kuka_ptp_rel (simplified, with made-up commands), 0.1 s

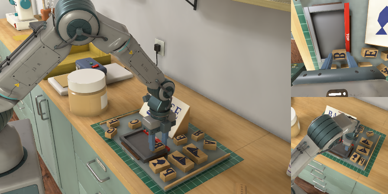R joints 26 41 24 103 -23 41 -90, 566 -76 926, 0 0 -100, 98 18 0, 44. Torso joints 578. Base. Camera 167 -812 1561, 38 80 -47, 91 -42 2

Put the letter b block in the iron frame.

GRIP(58.7)
